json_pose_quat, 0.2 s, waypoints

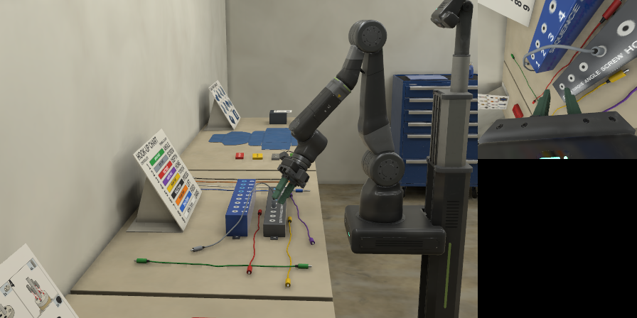R 406 117 909, 50 44 -74, -49 -56 -67, 28. Base. Camera 376 1846 1487, 9 -96 -25, -100 -8 -2
{"arm": {"position": [0.406, 0.117, 0.909], "rotation": [0.319, -0.868, 0.344, -0.163], "gripper": 0.028}, "base": [0.000, 0.000, 0.000]}

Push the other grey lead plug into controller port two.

{"arm": {"position": [0.431, 0.147, 0.911], "rotation": [0.341, -0.815, 0.459, -0.097]}, "base": [0.000, -0.001, 0.000]}
